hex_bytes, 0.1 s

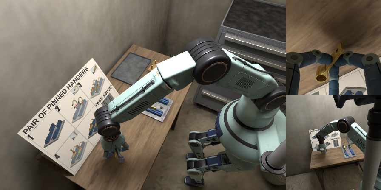R -113 795 300, -1 100 -1, -100 -1 6, 2, tips 0 -11 132, 5 5 132, -7 6 131. Base. Camera 861, 0 80 60, 100 -1 0

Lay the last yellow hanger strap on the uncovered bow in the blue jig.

71A7167D58068046FCFFF800800800800800800800800800800800800
